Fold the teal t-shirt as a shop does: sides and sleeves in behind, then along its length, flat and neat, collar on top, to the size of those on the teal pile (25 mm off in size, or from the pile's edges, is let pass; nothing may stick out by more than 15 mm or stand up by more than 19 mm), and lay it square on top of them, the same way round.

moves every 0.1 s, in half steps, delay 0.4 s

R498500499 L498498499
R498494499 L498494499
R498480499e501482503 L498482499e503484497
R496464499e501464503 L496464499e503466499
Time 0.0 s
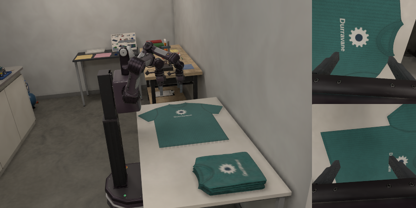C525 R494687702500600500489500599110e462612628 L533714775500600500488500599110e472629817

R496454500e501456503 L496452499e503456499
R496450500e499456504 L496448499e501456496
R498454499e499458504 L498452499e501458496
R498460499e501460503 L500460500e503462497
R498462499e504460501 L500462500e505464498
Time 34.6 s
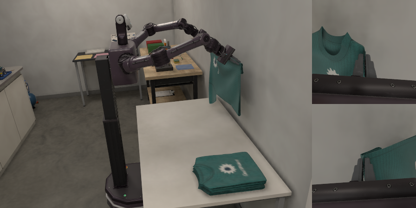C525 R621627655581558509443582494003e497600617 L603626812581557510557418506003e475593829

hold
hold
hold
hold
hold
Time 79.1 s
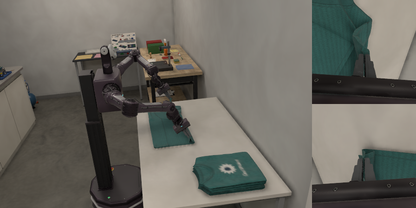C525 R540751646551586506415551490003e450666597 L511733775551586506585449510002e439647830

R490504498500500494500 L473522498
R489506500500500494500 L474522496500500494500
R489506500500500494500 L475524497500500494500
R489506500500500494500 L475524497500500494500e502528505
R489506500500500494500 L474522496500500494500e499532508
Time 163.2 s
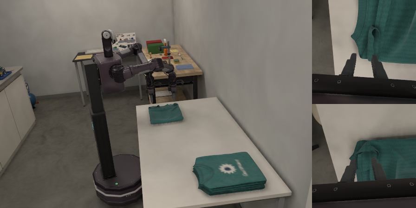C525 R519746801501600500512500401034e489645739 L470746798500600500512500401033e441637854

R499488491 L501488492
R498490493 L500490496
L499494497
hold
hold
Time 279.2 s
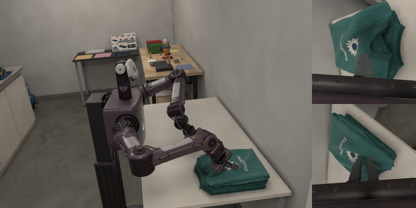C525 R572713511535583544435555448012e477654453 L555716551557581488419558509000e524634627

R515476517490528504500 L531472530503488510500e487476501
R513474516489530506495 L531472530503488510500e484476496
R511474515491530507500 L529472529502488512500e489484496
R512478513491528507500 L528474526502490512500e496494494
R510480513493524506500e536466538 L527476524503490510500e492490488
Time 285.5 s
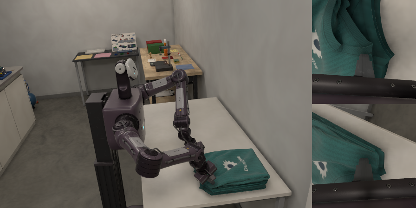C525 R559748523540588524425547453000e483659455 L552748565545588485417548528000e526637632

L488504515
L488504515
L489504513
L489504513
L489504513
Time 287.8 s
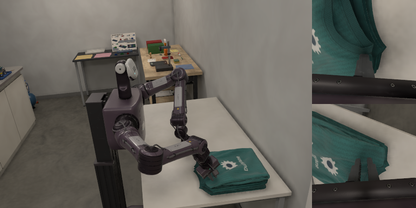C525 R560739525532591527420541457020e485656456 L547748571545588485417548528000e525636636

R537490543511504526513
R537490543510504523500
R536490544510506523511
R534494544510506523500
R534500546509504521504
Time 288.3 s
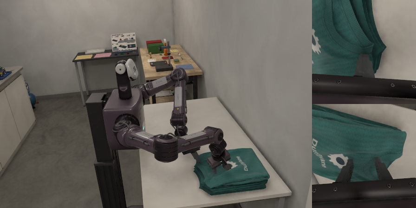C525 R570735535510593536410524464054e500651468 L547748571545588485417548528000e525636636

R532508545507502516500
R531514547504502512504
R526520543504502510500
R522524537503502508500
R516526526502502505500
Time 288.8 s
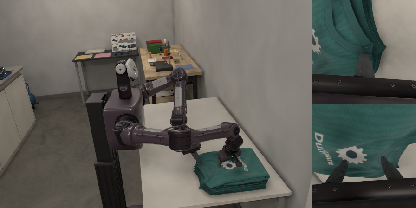C525 R580734547492589544405507470075e515652485 L547748571545588485417547528000e525636636

R510526519
R505526509
R501524503
hold
R496502500
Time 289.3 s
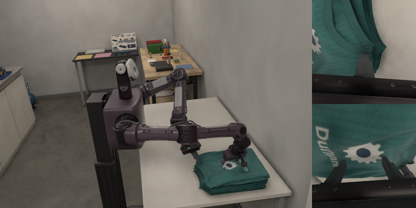C525 R587741556485587547404499471079e523658504 L547748571545588485417548528000e525636636

hold
hold
hold
hold
R496502500
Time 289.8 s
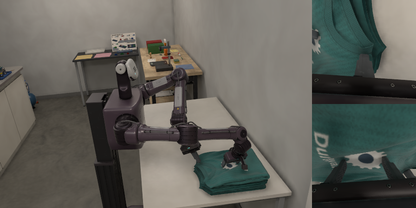C525 R588744556486587547404500471079e524661506 L547748571545588485417548528000e525636636

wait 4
R497500497
R498500493
R499500487
R500502483
R501502481
R501500481
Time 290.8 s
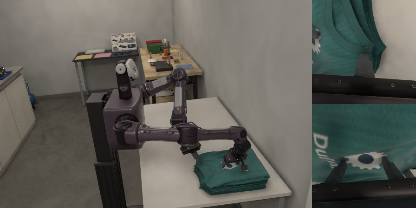C525 R588745556486587547404500471079e524661506 L547748571545588485417548528000e525636636

R499500480
R499500480
R499500480
R498498482
R499498480
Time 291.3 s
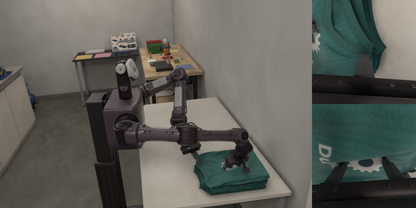C525 R589745552486587548404500471079e524661505 L547748571545588485417548528000e525636636

R499498480
R498498482
R498498482
R499500480
R499500480
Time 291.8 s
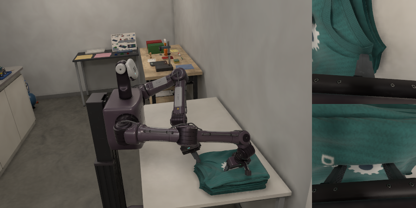C525 R589745546486587548404500471079e524661504 L547748571545588485417548528000e525636636

R499498480
R499498480
R500500483
R499500487
R497500490
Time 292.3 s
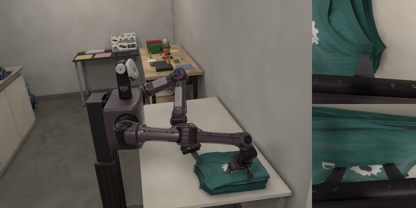C525 R590745540486587548404500471079e524661504 L547748571545588485417548528000e525636636

R498498493
hold
hold
hold
hold
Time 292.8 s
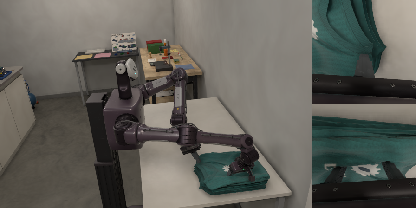C525 R591745536485587548404500471079e524661504 L547748571545588485417548528000e525636636

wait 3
R497502501
R496504505
R494502509
R494502510
R495500513
R494500515
R493500517
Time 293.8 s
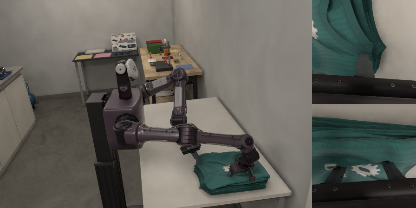C525 R591746536486587548404500471079e524661504 L547748571545588485417548528000e525636636

R493500517
R494500515
R494498515
R494498515
R494498515
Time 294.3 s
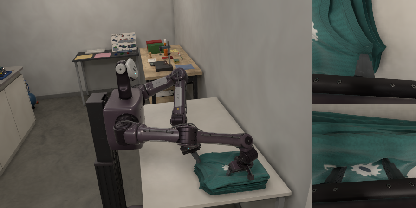C525 R590746539486587547404500471079e524661504 L547748571545588485417547528000e525636636

R494500515
R494500515
R494498515
R494498515
R494498515
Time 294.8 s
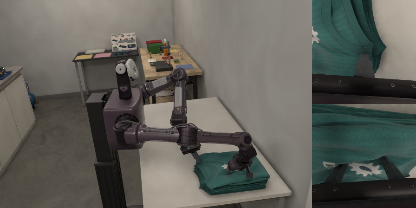C525 R590746543486587547404500471079e524661504 L547748571545588485417547528000e525636636

R492500514
R493500512
R494498510
R496498509
R497498507
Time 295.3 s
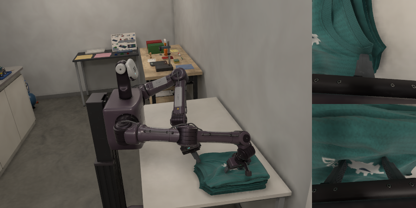C525 R589746546486587547404500471079e524661505 L547748571545588485417547528000e525636636

hold
hold
hold
hold
L497486503499498504500
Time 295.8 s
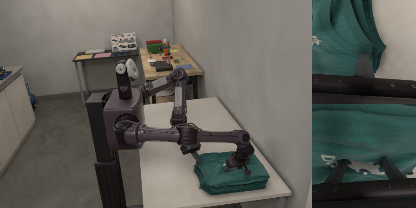C525 R589746548486587547404500471079e524661505 L547748571545588485417547528000e525636636

L499470504496498505500e491480518
L508460501493496506500
L515458500492494510517
L527464502488492515500
L538472502484490519533
L547478501481490520500
R495500502 L551482501481490520540
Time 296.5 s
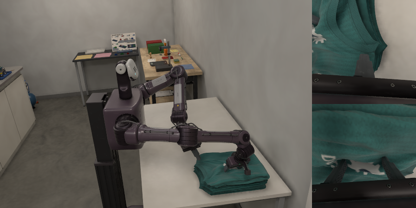C525 R589746548486587547404500471079e524661505 L548743571542589483415545525000e523633639

L553482502481488520532
L553482502482488519533
L553484502482490519500
L553486502484490519517
L554490500484490519500
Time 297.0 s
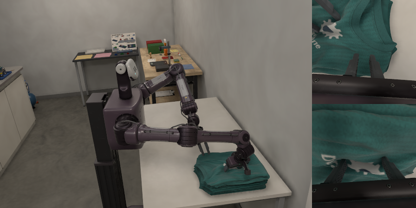C525 R589746548486587547404500471079e524661505 L559736571528592473406532511031e522634652

L554494500484490517505
L555500502489492513500
L556506501490494509505
L554512500491494507500
L551516501493494508504
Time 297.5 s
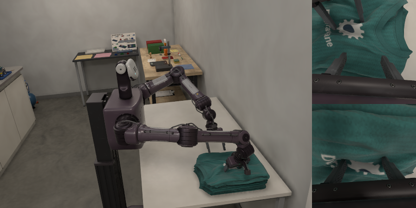C525 R589746548486587547404500471079e524661505 L574732571514591461401515497076e523640656

L542522502493496508500
L532526502493496506500
L519530501
L510532502
L504530501
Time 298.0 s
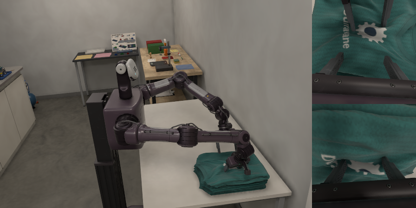C525 R589746548486587547404500471079e524661504 L590735571508588453401503490090e527648650

L499524502
L497514501
hold
hold
hold
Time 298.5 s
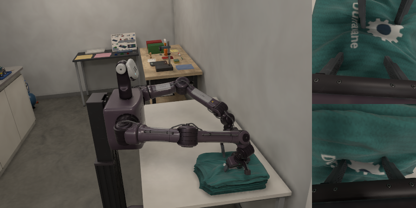C525 R589746548486587547404500471079e524661504 L596743571506587450401500488090e529655646

L497500503
R495502502 L497502503
L496504505
L496502509
L496500511
L496500511
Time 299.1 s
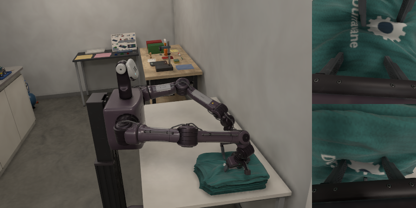C525 R589746548486587547404500471079e524661504 L596745571506587450401500488090e529656645

L495500513
L497498514
L497498512
L496498511
R496500500 L496498511
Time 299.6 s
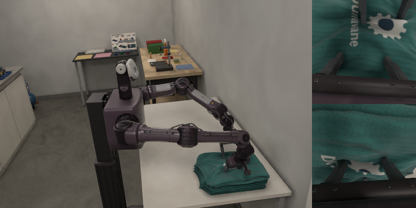C525 R589746548486587547404500471079e524661505 L596746573506587450401500488090e529656647

L496500511
L496500511
L497498514
L497498514
L496498511
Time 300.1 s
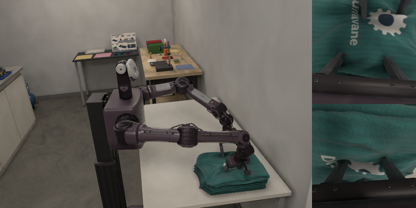C525 R589746548486587547404500471079e524661505 L595746576506587450401500488090e528656649

L496498511
L497500512
L497500512
L496498511
L496498511
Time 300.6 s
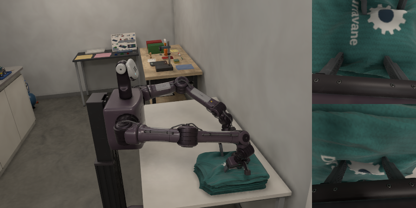C525 R589746548486587547404500471079e524661505 L595746579506587450401500488090e528656651

L496500509
L497500507
hold
L496498505
hold
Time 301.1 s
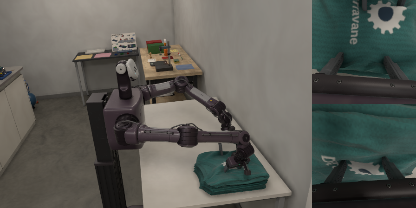C525 R589746548486587547404500471079e524661505 L595746581506587450401500488090e527655654

hold
L497500501
hold
hold
hold
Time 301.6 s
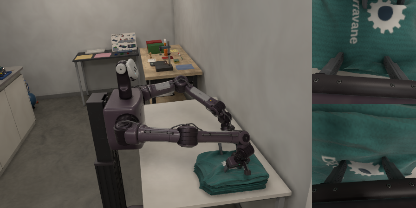C525 R589746548486587547404500471079e524661505 L594746583506587450401500488090e527655654

hold
L498500506
L497500507
L496500509
L496498509
L497500507
L495500507
L495500507
hold
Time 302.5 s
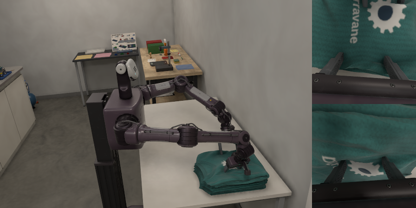C525 R589746548486587547404500471079e524661505 L594746584506587450401500488090e527655655

L498500506
hold
hold
hold
hold
